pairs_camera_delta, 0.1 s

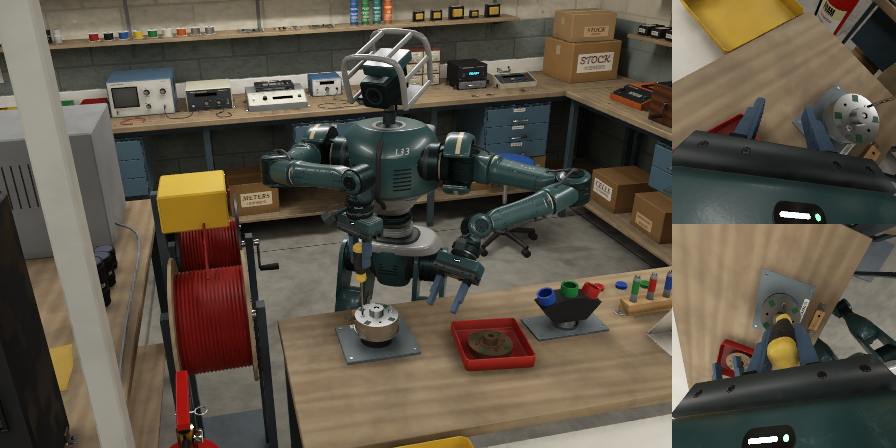R 60 88 1530, 4 91 41, -67 -28 69, 29. L 255 191 1507, -43 88 -20, -77 -24 59, 52. Base. Camera 962, -3 -91 -42

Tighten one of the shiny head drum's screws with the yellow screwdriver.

R: position x=+0 y=+3 z=+3 rotation rx=+1.5 ry=+27.8 rz=+12.5 grip=-29 | L: position x=+0 y=+0 z=+0 | base forward=+0 left=+0 turn_left=+0.0
